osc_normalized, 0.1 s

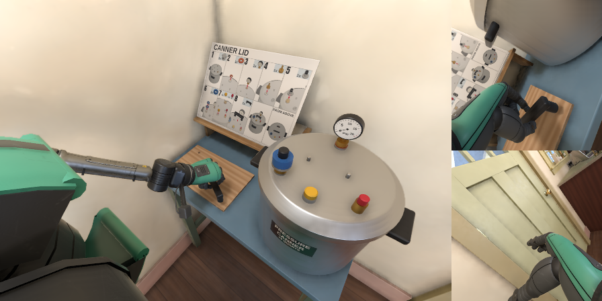R 365 -452 283, 96 22 -16, 23 -97 6, 96, tips 15 -12 123, 21 106 124, 4 106 125, -13 107 122, -28 104 102. L 396 361 76, 31 19 -93, -84 51 -17, 8, tips 15 -29 124, 15 -61 125, 6 -44 70, -10 -40 61, -21 -40 55. Base. Head 38 38. Camera 120 53 608, 55 48 -68, 61 -79 -7

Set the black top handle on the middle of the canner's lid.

[0.000, 0.000, 0.000, 0.000, 0.000, 0.000, -1.00, 0.000, 0.000, 0.000, 0.000, 0.000, 0.000, 0.000, 0.000, 0.000, 0.000, 0.000, 0.000, 0.000, 0.000, 0.000, 0.007, -0.009, 0.145, -0.001, -0.001, 0.038, 1.00, 0.000, 0.000, 0.000, 0.000, 0.000, 0.000, 0.000, 0.000, -0.006, 0.000, 0.000, 0.000, 0.000, 0.000, 0.000, 0.000, 0.000, 0.000, 0.000, 0.000]
